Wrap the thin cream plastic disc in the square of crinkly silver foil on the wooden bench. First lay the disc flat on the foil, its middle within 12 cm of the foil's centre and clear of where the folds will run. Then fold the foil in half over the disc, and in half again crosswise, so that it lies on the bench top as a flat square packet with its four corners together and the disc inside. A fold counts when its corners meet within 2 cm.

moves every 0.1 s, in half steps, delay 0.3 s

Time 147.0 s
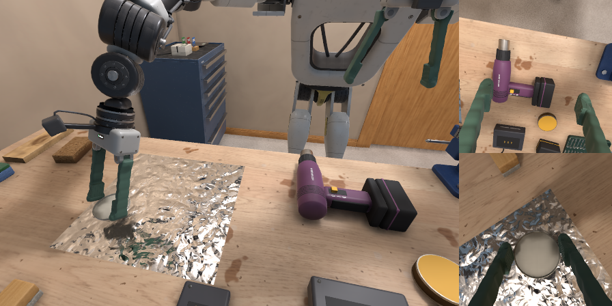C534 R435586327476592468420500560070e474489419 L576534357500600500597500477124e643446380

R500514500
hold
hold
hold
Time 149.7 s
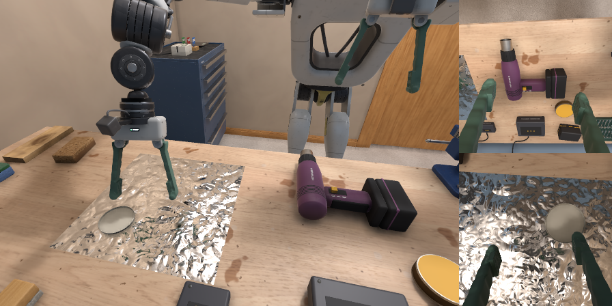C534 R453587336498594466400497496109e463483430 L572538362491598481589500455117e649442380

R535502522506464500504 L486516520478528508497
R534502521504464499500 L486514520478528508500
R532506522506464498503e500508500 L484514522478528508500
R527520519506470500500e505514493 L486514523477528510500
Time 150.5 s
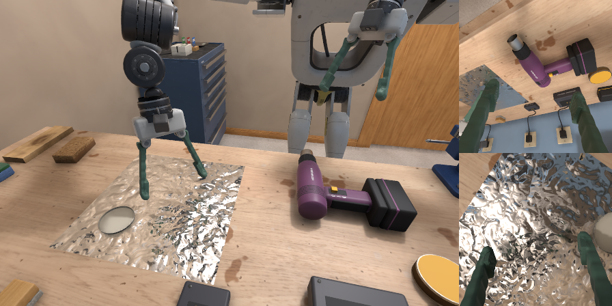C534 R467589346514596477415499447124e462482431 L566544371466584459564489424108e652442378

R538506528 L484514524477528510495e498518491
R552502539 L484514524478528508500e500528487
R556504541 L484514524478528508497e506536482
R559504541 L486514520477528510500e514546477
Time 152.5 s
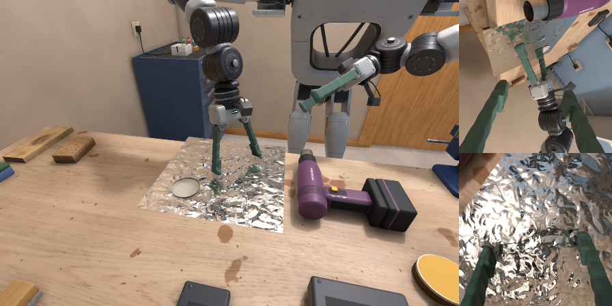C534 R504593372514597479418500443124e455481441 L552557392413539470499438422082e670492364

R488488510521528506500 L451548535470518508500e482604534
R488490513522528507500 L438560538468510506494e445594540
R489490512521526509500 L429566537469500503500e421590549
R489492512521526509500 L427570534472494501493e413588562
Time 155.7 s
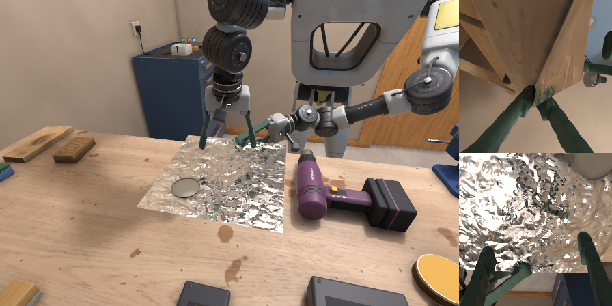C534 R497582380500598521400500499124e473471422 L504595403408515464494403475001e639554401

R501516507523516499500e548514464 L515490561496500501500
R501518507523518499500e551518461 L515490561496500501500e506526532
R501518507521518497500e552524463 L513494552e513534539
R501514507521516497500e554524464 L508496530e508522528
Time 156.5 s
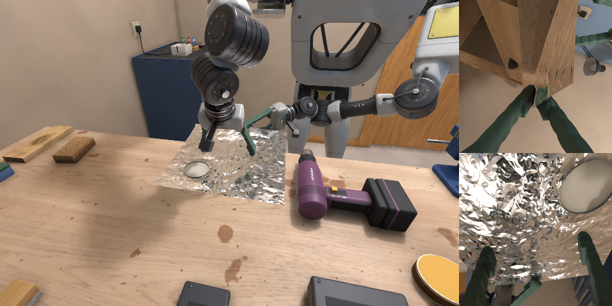C534 R498588383510589545402501520124e488478409 L509593421408514463494403478001e642563412

hold
hold
hold
R500512500
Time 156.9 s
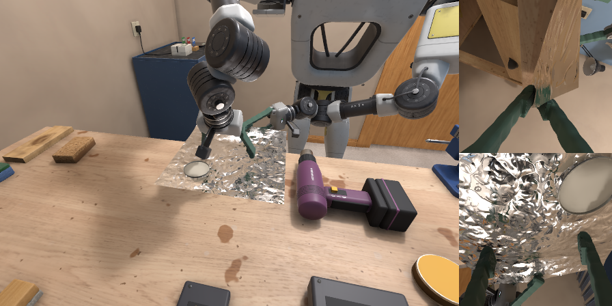C534 R498589383512587548403500523124e492481407 L509593421408514463495403478001e642563412

R500524500
R500530500
R500526500 L499498498
R501516502 L499484496513500497500
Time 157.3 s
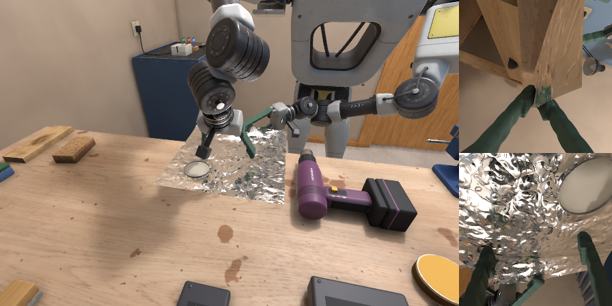C534 R498590383512587548403500523124e492481407 L509593421408514463495403478001e642563412

L498468491526500493500
R500502500500500500500 L498458489533500493500
L497456487533502493500
L496456483533502493500
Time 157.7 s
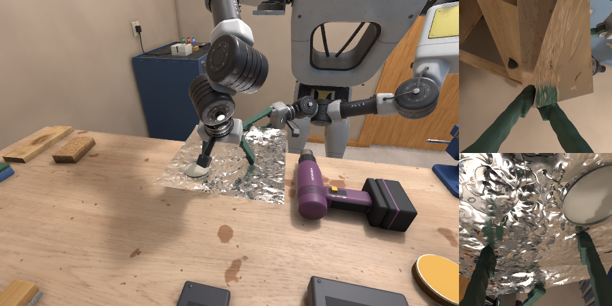C534 R498595383512587548403500523124e493485406 L509591421408515463494404474001e642562411

L494456481535502491500
L495458478535500491500
L493458477533500493500
L493462474530502492500
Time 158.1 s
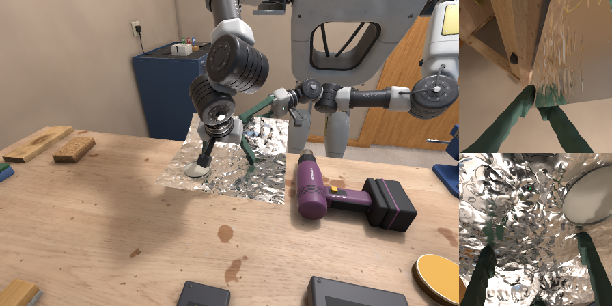C534 R498595383512587548403500523124e493485406 L508582418410529469489413452001e646559404

L492464470530502492500e496502501
L493468467530502492500
L493470467529500491500
L491470465528500492500
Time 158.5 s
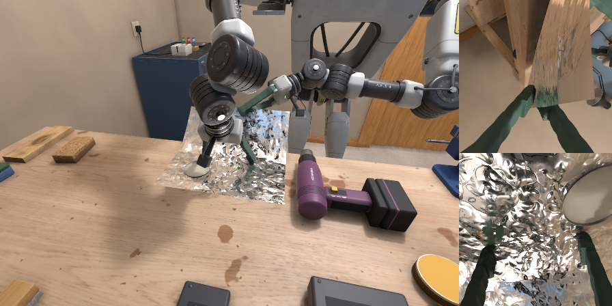C534 R498595383512587548403500523124e493485406 L507574414411540476485426434001e649559402

L490474464528500492500
L491476462526502493500
L492478460522502495500
L489482457519500494500
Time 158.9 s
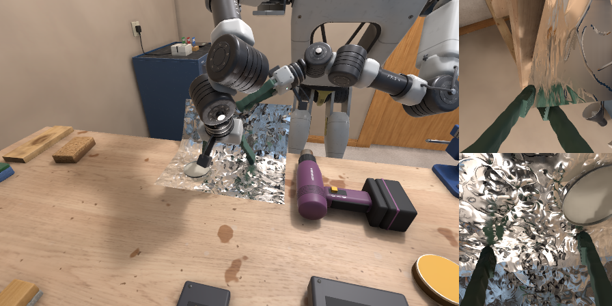C534 R498595383512587548403500523124e493485406 L505566405414549487481445419001e644558403

L489484457519500494500
L489486457519500494500
L489490459517500496500
L493494474510500497500
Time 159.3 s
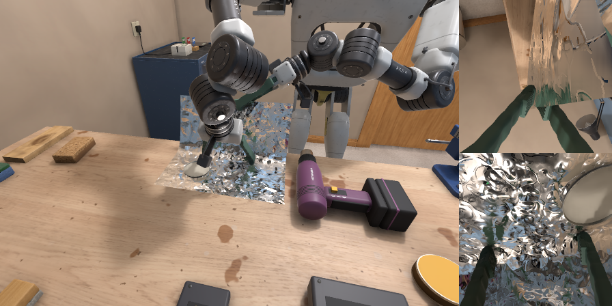C534 R498595383512587548403500523124e493485406 L503561397416554496479461411001e637553402

hold
hold
L500502500500500500500
hold
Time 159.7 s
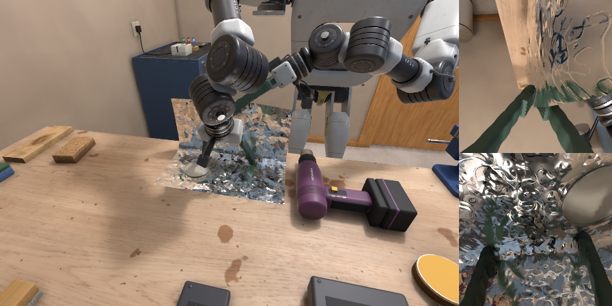C534 R498595383512587548403500523124e493485406 L501559389418557503477472407001e632546398

hold
hold
hold
L500500500
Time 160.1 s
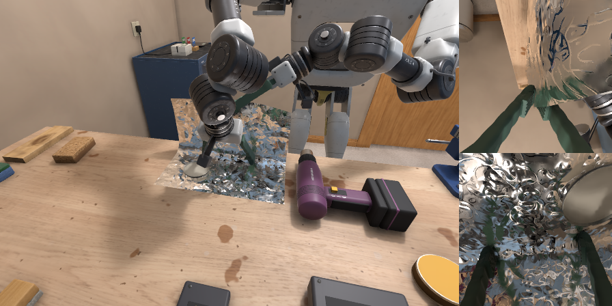C534 R498595383512587548403500523124e493485406 L501559389418557503477472407001e631546398

hold
hold
hold
hold
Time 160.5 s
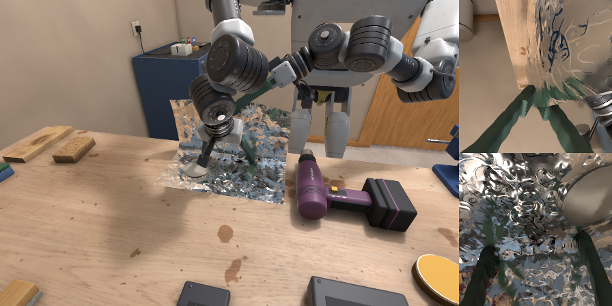C534 R498595383512587548403500523124e493485406 L501559389418557503477472407001e631546398

hold
hold
L499500493507498499500
L497498487514494498500
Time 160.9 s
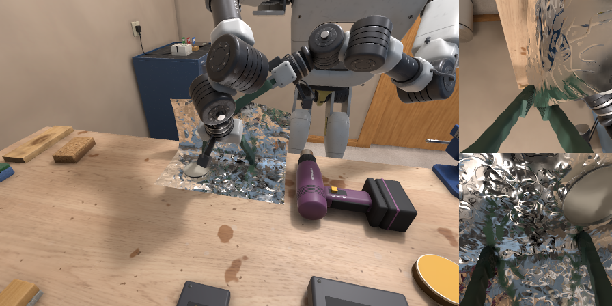C534 R498595383512587548403500523124e493485406 L501559389418557503477472407001e631546398

L494498484516494497500e492482491
L494496484514494498500e494478484
L497496484514492498500e497480484
L498500486513492497500e497484487
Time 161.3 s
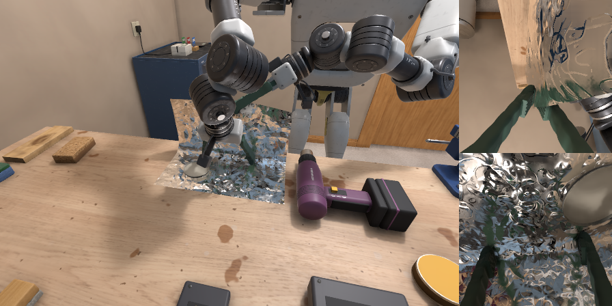C534 R498595383512587548403500523124e493485406 L501558387418557505480479404001e631545398

L495500485513492497500e493486492
L495500485511492498500
L497498490507494499500
hold
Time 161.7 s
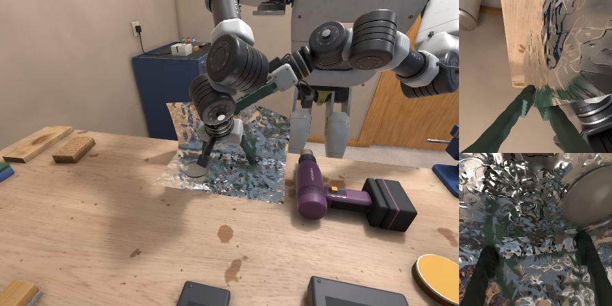C534 R498595383512587548403500523124e493485406 L500558384419558506485489402001e630541395

hold
hold
hold
R499486490
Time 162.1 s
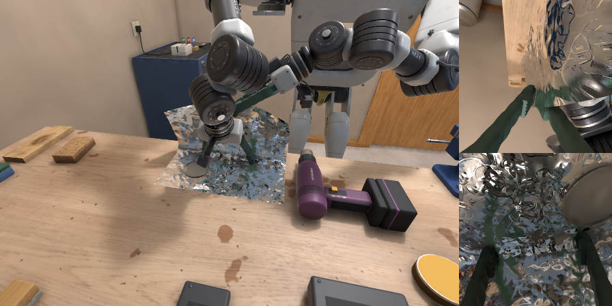C534 R498595383512587548403500523124e493485406 L499558382419559506488493401001e629540395

R496468477
R491456455491500502500
R487454445487500503500
R490470461490500503500 Le510486484
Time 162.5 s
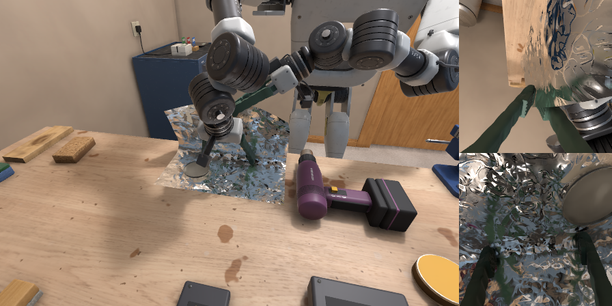C534 R498593381512587548403500523124e494485406 L499558382419559506488493401001e629540395

R495490485496500501500 L500500500e517472467
Le520466462
Le518464463
Le517462467
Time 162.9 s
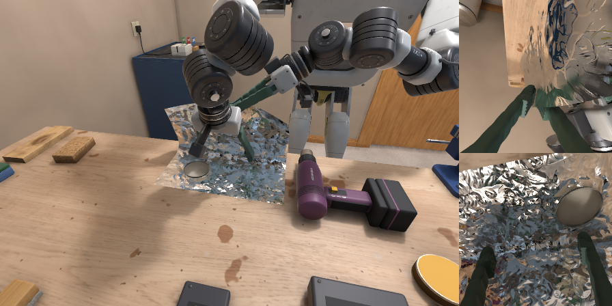C534 R496585373510590542403500523124e497480405 L499558382419559506488493401001e629539394

Le515460469
Le514458470
Le512458471
L500500500e511454472
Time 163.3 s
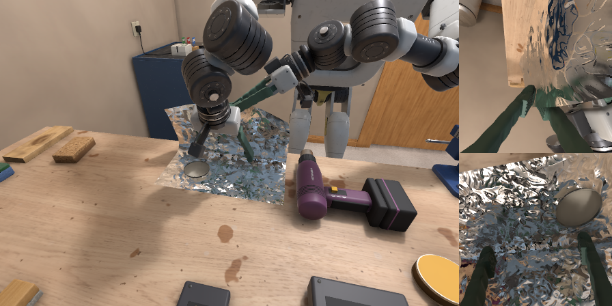C534 R495585373510590542403500523124e497480405 L499558382419559506488493401001e633531386

Le509454474
Le507452478
Le504452480
R495486478494500502500 L499500490504498499500e498462489
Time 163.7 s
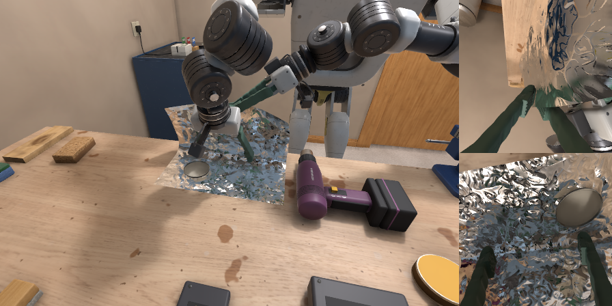C534 R495585373510590542403500523124e497480405 L499558382419559506488493401001e636522380

R487466445484502503500 L495504475513494497500e490480498
R474448424477504507500 L493506467516490494500
R463448424472508508500 L491508465516488494500
R456452430471514509500 L491508465516488494500
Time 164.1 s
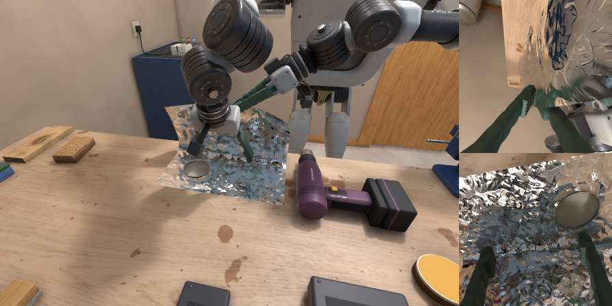C534 R495583370509591539403500523124e497479405 L499558380420559506489496401001e637513376

R451458440471518509500 L491510468516488494500
R453464448475516508500 L491512465515488493500
R459468456478514505500 L493514467516488491500
R475480471485510505500 L493516467516488491500
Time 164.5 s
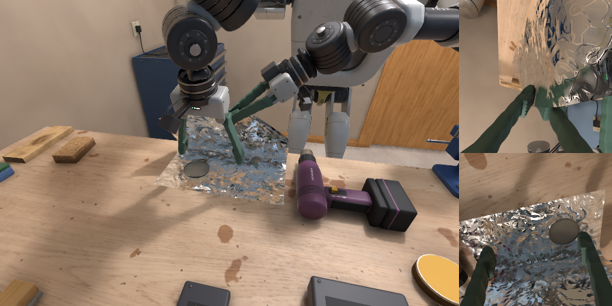C534 R486572354506598520405499531124e494472407 L497560373422562507498509400001e633511377

R490492488 L491516468513488491500e462474520
L493512477510490494500e469476513
R500500500
L500504497
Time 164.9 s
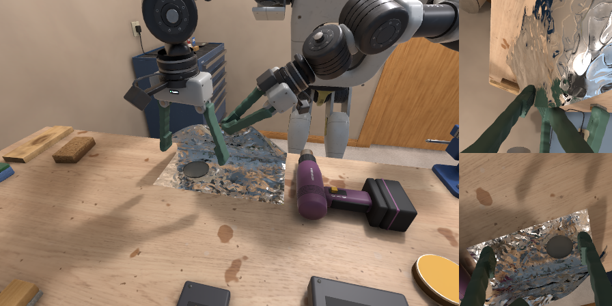C534 R479567347503600507408500539124e488468411 L496563367424565508506519402001e626508381

hold
L502500499
hold
hold
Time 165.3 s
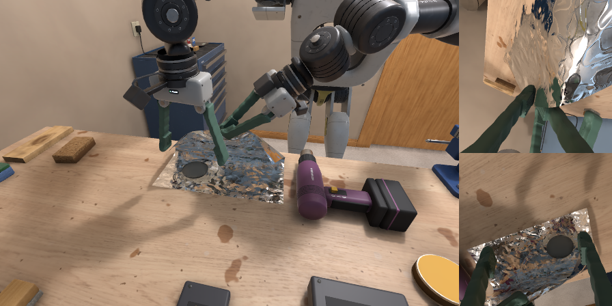C534 R479567346503600507408500540124e488468411 L495564364426567508511523403001e623505382

hold
hold
hold
hold
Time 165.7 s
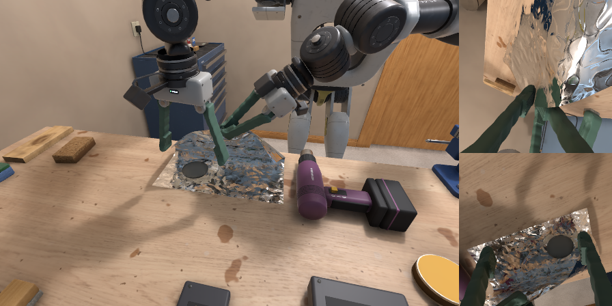C534 R479567346503600507408500539124e488468411 L495564364426567508510523403001e623505382

hold
L500500500500500500540
L500500500500500500540
L500500500500500500540
L500500500500500500540
L500500500500500500539
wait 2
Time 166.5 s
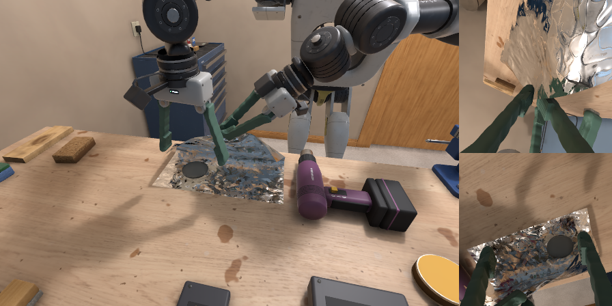C534 R479567346503600507408500539124e488468411 L495564364426567508510523403011e623505382

hold
L503498500500500500506
L511490498
L520482493500500500507
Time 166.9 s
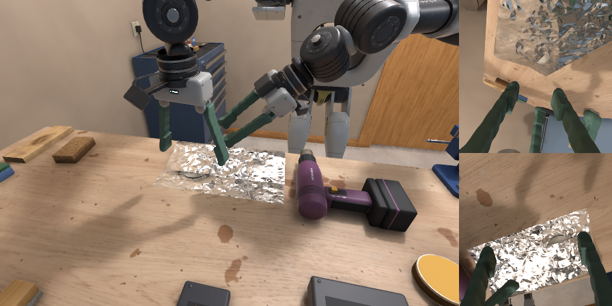C534 R479567346503600507408500539124e488468411 L495564364426567508510523403050e623505382

L526478493
L527476495
L531472497
L536466498
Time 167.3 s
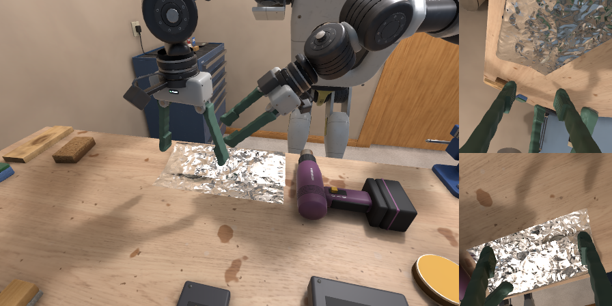C534 R479567346503600507408500540124e488468411 L497562363426567508511523403062e626505380

L537464500
L531470500
L517484501
L504496502
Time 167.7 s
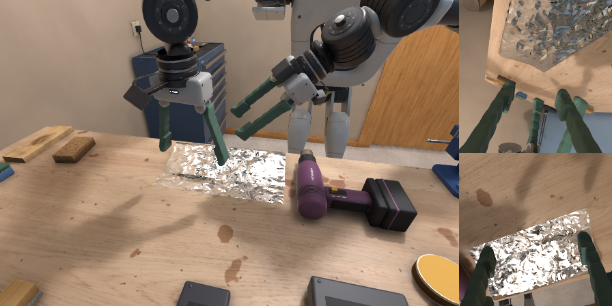C534 R479567346503600507408500539124e488468411 L504556362426567508511523403063e634504376

hold
hold
L495516504510492499493
L492530509520482501484
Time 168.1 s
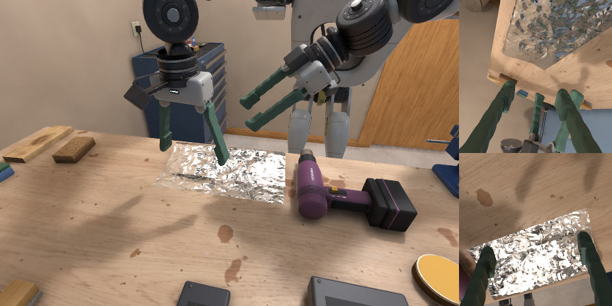C534 R479567346503600507408500539124e488468411 L508552362426567508511523403063e638504373

L489540512524476503500
L488540510524474503478
L486540512524474503500
R500504500498500501500 L486540512524474503490
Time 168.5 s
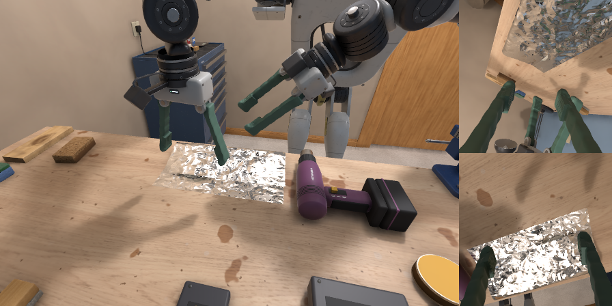C534 R479567346503600507408500539124e488468411 L508555363425566508516530406060e637507374

R507524499494494502500 L489540512525474505500
R517546498487488503500 L489542512527474503488
R529568496481482506500e445528531 L488542510525474502500e499540520
R533578495477480507500e445536531 L486540512524476503489
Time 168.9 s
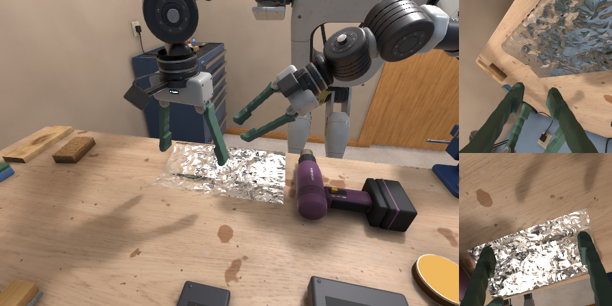C534 R479567346502600506408500539124e487468412 L505564366423563505533547418030e637518377

R530578495480482504500e460540524 L488542510524476503500
R524568498484486503500 L488542510524474503489
R513552497490492503500 L488544510524476503500
R506542500 L489552512521478503500
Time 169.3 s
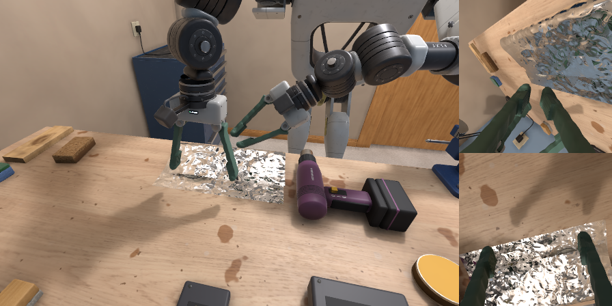C534 R484580346498600494404500528124e478473417 L502573368421561502545562436011e637527382

R502532499 L492546507514484504500
R500528500499500498500 L495538504507492502500
R498516501 L496530501
R498506501 L496526501
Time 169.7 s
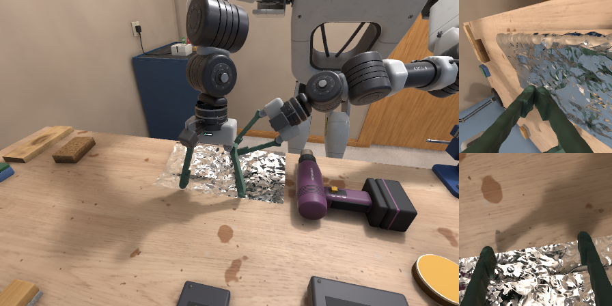C534 R488592345496599487402499522124e475480418 L500583371419559499554572456000e636537388

L497528503500500500500
R500504500 L497526500
L499516498
hold
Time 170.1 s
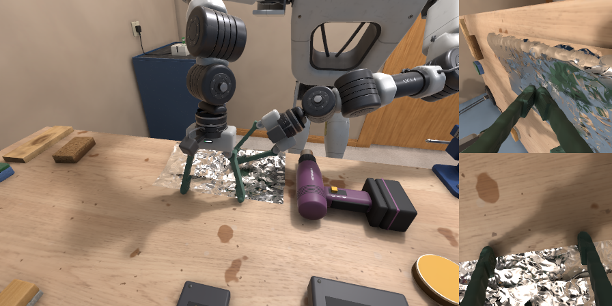C534 R488596345497599486402500522124e475482418 L499590371419559498555574461000e635540391

hold
hold
L500502494
L498502489
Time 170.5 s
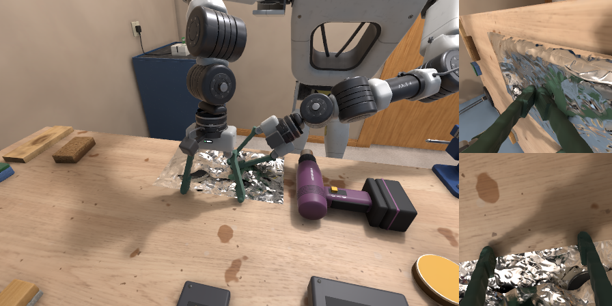C534 R488596345497599486402500522124e475482418 L498593371419559498555574461000e634541393

L495502485
L495500485
L497500484
L496500483
L494500484
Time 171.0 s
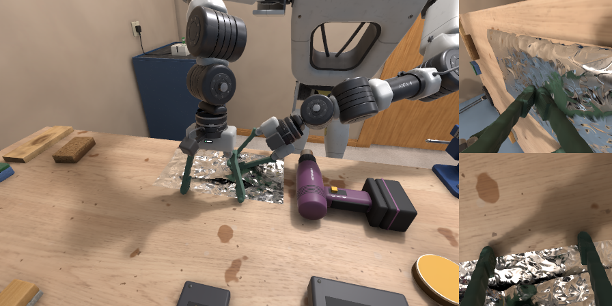C534 R488596345497599486402500522124e475482418 L498593369419559498555574461000e633540392

L495500485
hold
L499500496
hold
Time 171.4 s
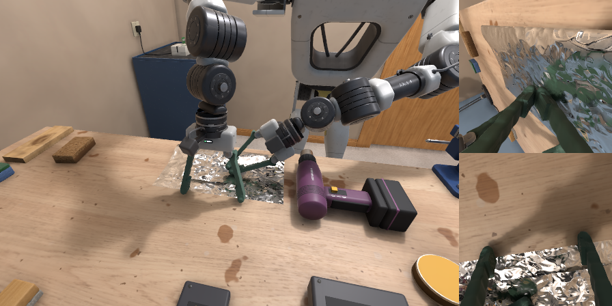C534 R488596345497599486402500522124e475482418 L497593366419559498555574461000e631538392

hold
hold
hold
L498502491
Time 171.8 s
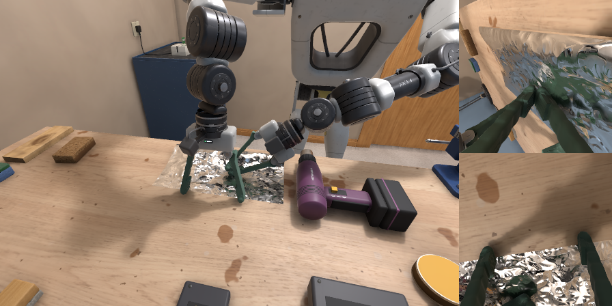C534 R488596345497599486402500522124e475482418 L497593365419559498555574461000e630537392

L497502484
L496500480
L496500480
L496500480
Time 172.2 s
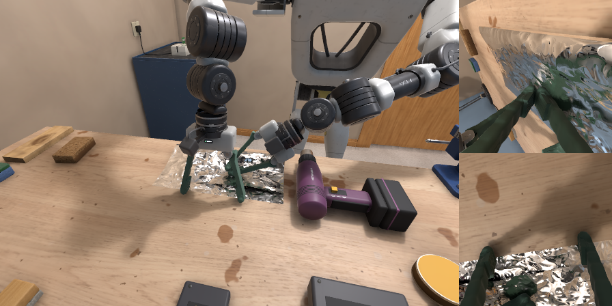C534 R488596345497599486402500522124e475482418 L497593364419559498555574461000e630537392

L496500483
L498500489
hold
hold
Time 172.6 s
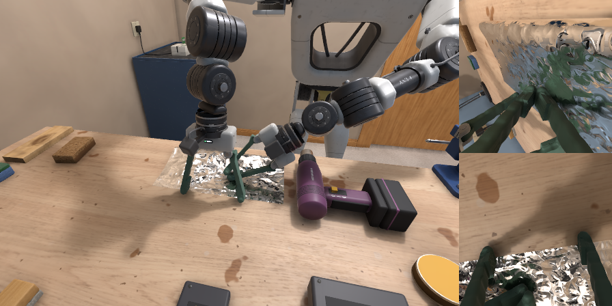C534 R488596345497599486402500522124e475482418 L496593360419559498555574461000e627534392

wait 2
L499502498
hold
L497502500
hold
